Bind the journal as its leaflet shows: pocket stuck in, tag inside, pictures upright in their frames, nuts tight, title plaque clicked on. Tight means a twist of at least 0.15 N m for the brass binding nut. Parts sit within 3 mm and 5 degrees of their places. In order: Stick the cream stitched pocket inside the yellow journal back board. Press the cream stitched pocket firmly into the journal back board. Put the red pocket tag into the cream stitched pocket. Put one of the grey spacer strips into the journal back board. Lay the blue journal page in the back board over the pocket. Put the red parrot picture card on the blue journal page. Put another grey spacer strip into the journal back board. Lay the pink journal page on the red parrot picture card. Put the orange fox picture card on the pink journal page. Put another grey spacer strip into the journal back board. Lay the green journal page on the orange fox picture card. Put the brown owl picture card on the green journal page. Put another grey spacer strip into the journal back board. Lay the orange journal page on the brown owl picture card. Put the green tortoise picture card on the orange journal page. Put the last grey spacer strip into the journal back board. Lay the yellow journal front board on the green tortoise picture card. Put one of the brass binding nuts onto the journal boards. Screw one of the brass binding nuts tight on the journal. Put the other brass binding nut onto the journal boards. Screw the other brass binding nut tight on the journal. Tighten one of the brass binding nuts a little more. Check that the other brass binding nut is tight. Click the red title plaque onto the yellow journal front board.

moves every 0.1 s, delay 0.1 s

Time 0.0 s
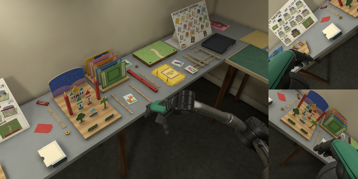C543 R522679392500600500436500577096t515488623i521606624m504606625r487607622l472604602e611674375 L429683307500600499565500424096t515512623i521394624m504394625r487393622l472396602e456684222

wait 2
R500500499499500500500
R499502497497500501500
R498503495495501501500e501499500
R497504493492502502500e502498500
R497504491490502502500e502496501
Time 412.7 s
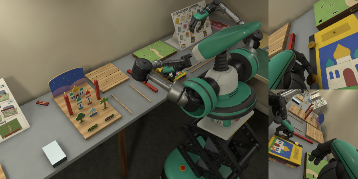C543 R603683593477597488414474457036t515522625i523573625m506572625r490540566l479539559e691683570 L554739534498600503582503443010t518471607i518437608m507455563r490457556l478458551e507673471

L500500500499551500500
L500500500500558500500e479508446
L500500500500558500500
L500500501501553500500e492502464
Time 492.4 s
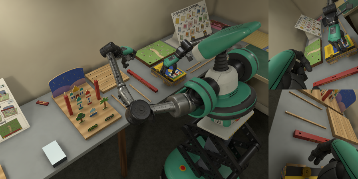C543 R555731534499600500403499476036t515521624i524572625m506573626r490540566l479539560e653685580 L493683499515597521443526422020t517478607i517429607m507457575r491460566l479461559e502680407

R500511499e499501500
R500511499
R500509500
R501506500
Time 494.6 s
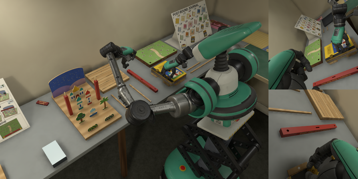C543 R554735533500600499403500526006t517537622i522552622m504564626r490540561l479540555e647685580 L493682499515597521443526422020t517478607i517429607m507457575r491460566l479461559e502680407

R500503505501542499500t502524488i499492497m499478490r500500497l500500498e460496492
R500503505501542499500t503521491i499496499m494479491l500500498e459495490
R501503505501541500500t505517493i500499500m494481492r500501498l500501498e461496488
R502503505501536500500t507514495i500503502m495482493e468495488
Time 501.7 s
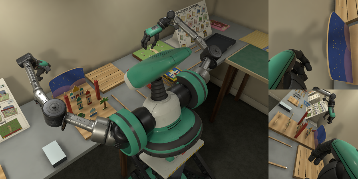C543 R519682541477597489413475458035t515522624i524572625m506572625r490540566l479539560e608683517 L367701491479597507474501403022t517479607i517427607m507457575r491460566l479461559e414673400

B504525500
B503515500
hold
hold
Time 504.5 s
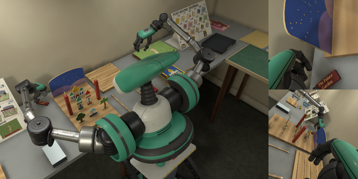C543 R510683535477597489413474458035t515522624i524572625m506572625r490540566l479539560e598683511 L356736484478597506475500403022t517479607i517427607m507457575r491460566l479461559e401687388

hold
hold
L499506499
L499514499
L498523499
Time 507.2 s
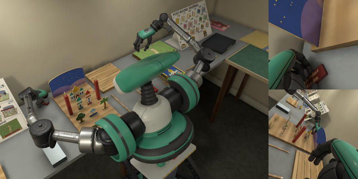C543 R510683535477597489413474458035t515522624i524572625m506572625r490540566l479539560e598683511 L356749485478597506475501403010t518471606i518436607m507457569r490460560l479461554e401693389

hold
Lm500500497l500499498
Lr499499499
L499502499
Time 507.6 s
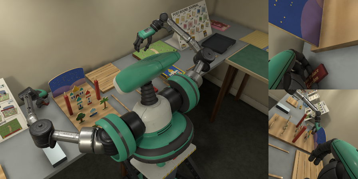C543 R510683535477597489413474458035t515522624i524572625m506572625r490540566l479539560e598683511 L356749485478597506475501403010t518471606i518436607m507457565r491459557l479460552e401693389

L499498498499499500500m500499498r499499499l500499499
L499490498e500492498
L499478497501499501500i501507497m500499499r500499499e499487493
L499463496504498503500t500498499i501504498m500499500r500498499l500499500
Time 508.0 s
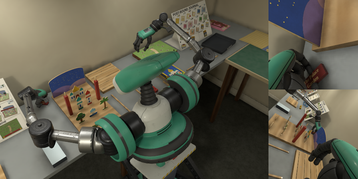C543 R509683536477597489413474458035t515522624i524572625m506572625r490540566l479539560e598683511 L355746484478597505476500403010t518471607i518437608m507456563r490458556l478459551e401692389

L498454493505497504500t499499499m500500501r500499501l500500501
L497445491507496506500m500500502
L497442490508496507500r500501502l501501502
L498440490509495507500m500500502e502483474
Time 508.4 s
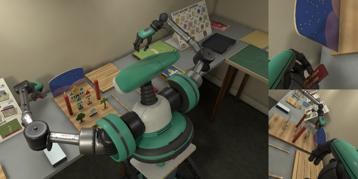C543 R510683536477597489413474458035t515522624i524572625m506572625r490540566l479539560e598683511 L354727482470595512480507402011t517472607i518437608m507455564r490457557l478459552e401686381

L503443494507495507500e503481481
L511447500505495506500e503481489
L523455508502495505500t500498498i501505498
L534462517499494504500t500499499i500504499
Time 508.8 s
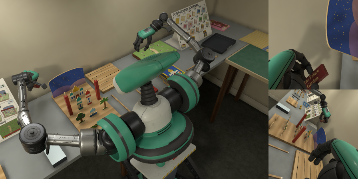C543 R510682535477597489413474458035t515522624i524572625m506572625r490540566l479539560e598682511 L356704481461590519486514402011t517472607i518437608m507455566r490458558l479459553e402678373

L543468524497494504500t500498499
L548471528496494503500i501505498m500500499
L550472528495493503500t500497498r500499499l500499499e509471530
L550471528495493503500t500496498i501506497m500500498r500499498
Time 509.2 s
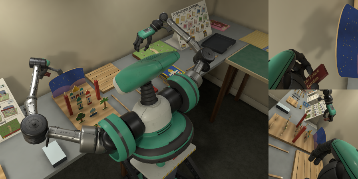C543 R510683535477597489413474458035t515522624i524572625m506572625r490540566l479539560e598683511 L371693488456589513493511401010t518471607i518437608m507455566r490458558l479459553e403671379

L550471528495494503500t500499499i501504498
L551472529495494502500i500504498m499500500r500501500
L550472529495494503500m500500501l501501501e524472542
L550471529496494503500m500500502r500500501e530471542
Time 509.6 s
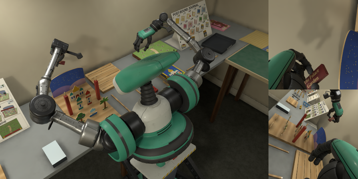C543 R510683535477597489413474458035t515522624i524572625m506572625r490540566l479539560e598683511 L391681500452587502502503400011t518472607i518437608m506455564r490457557l478458552e409659393

L550471528496493503500r500500501
L550473527496493503500
L548478524497492502500
L546488519498490499500
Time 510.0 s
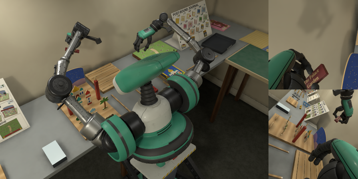C543 R510683536477597489413474458035t515522624i524572625m506572625r490540566l479539560e598683511 L413668512448585491513497401011t518472607i518437608m506455566r490458558l479459553e423649411

L541503510501486496500e528492523
L536521501504481493500e515496511
L531535492507478490500e502500503
L529542487508476488500t499498499i501505498e495504499
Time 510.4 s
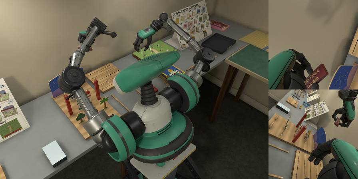C543 R510683536477597489413474458035t515522624i524572625m506572625r490540566l479539560e598683511 L430672515457589482534498406011t518472607i518437608m506455566r490458558l479459553e434646421

L525542486508477488500t499497498m500500499r500499499l500499499e493506499
L522536489507480489500t499496498i501506497m500500498r500499498e494506500
L516525492505486492500t500495498i501507497
L510514495503491495500i501508496m500500498l500500499
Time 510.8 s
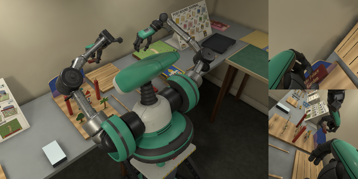C543 R510683536477597489413474458035t515522624i524572625m506572625r490540566l479539560e598683511 L440688510477596483560500420010t517471607i518437608m506455564r490457557l478458552e432648421

L504506497t500496498i501507497
L501502499t500498499i501505498
Lt500499499i501504498m500500501l500500501
Lm500500502r500500501
hold
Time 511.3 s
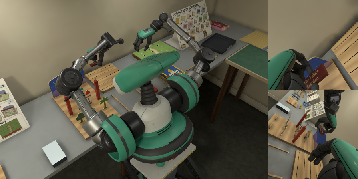C543 R510683536477597489413474458035t515522624i524572625m506572625r490540566l479539560e598683511 L442691509480597483564500423011t518472607i518437608m506455563r490457557l478459552e431649421

Lt499499499m500500502r500501502l501501501
B499498500
B498494500
B496488500
B494483500
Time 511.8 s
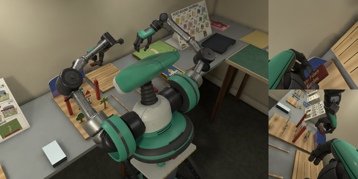C543 R510683536477597489413475458035t515522624i524572625m506572625r490540566l479539560e599683512 L443691509481597483564500423011t517472607i518437608m506455566r490458559l479460553e432649421

B492478500
B490474500
B488469500
B487465500
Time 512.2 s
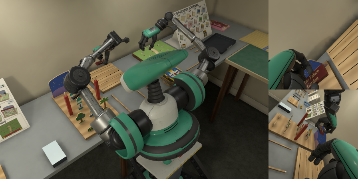C543 R519683539477597489413474458035t515522624i524572625m506572625r490540566l479539560e608683515 L451691513480597483564500423011t517472607i518437608m506455566r490458559l479460553e440649425

B486461500
B485458500
B483454501
B482451501
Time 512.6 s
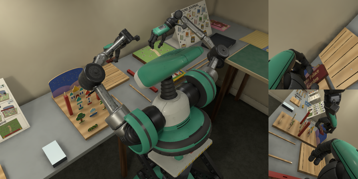C543 R534683545477597489413474458035t515522624i524572625m506572625r490540566l479539560e623683520 L467691518480597483564500423011t517472607i518437608m506455566r490458559l479460553e456649430

B481449500
B481448499
B480446500
B480445501
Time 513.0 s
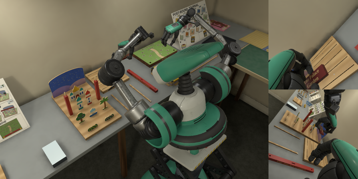C543 R555683552477597489413474458035t515522624i524572625m506572625r490540566l479539560e643683528 L487691526480597483564500423011t517472607i518437608m506455566r490458559l479460553e476649437

B479444500
B479444500
B480445500
B481446500
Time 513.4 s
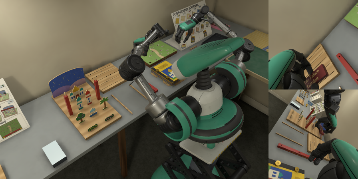C543 R577683560477597489413474458035t515522624i524572625m506572625r490540566l479539560e666683536 L510691534480597483564500423011t517472607i518437608m506455566r490458559l479460553e499649446

B481447500
B481449501
B482452500
B483454500
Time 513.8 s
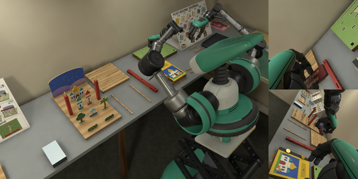C543 R598683568477597489413474458035t515522624i524572625m506572625r490540566l479539560e687683544 L531691542480597483564500424011t517472607i518437608m506455566r490458559l479460553e520649454

B484457500
B486461500
B487465500
B489469500
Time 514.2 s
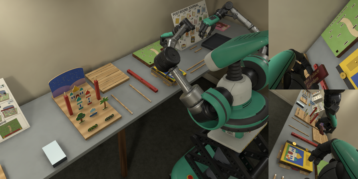C543 R616683575477597489413474458035t515522624i524572625m506572625r490540566l479539560e705683550 L549691548480597483564500423011t517472607i518437608m506455566r490458559l479460553e538649460

B490474500
B492478500
B494483500
B496488500
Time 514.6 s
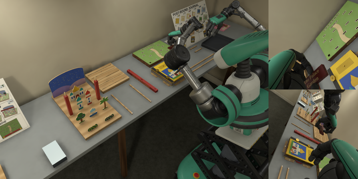C543 R628683579477597489413474458035t515522624i524572625m506572625r490540566l479539560e716683555 L560691552480597483564500423011t517472607i518437608m506455566r490458559l479460553e549649464

B497494500
hold
hold
hold
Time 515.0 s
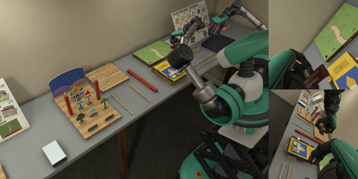C543 R631683580477597489413474458035t515522624i524572625m506572625r490540566l479539560e719683556 L563691554480597483564500424011t517472607i518437608m506455566r490458559l479460553e552649465

hold
hold
hold
hold
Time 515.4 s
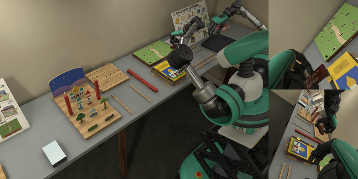C543 R631683580477597489413474458035t515522624i524572625m506572625r490540566l479539560e719683556 L563691553480597483564500424011t517472607i518437608m506455566r490458559l479460553e552649465

L499502500
L498506501
L496515504
L493524507
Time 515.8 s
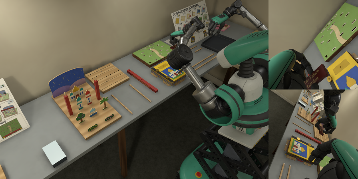C543 R630683580477597489413474458035t515522624i524572625m506572625r490540566l479539560e719683556 L563692554480597483564500424011t517472607i518437608m506455566r490458559l479460553e552649465

L489536511
L486545513e495518510
L485551514e495521511
L485551515t501498499e496523512
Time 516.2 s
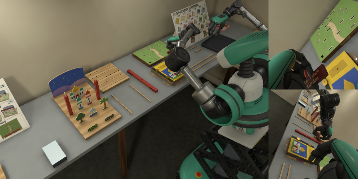C543 R630683580477597489413474458035t515522624i524572625m506572625r490540566l479539560e719683556 L559706558480597483564499424011t517472607i518437608m506455566r490458559l479460553e550655468

L486550515501500500500t501497499i501505498m500500499r500499499l500499499e497524512
L486548514t501496498i501506497m500500498r500499498e499522512
L488542512i501507497
L490532509t500495498m500500498l500499499
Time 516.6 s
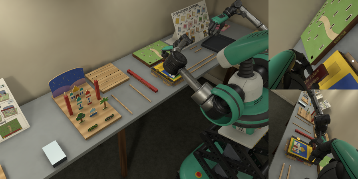C543 R631683580477597489413474458035t515522624i524572625m506572625r490540566l479539560e719683556 L553726563481597483565499424010t518472607i518437608m506455565r490457558l478459552e549664474

L494519506i501508496r499500499
L497510502t500496498i501507497
Lt499498499i501504498
Lt499499499m500500501l501501501
